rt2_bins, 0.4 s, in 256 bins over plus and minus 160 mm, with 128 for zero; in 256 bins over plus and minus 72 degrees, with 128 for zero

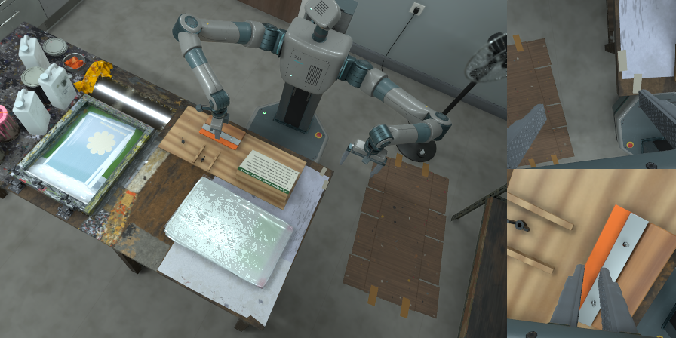R 573 -258 74, 0 0 -100, -97 -24 0, 20. L 523 380 186, 0 0 -100, 0 -100 0, 128. Base. Camera 1447 122 1579, -46 -9 -88, -39 91 11

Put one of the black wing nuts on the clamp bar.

0 184 122 132 128 127 198 214 128 128 128 128 128 128 0 128 128 128
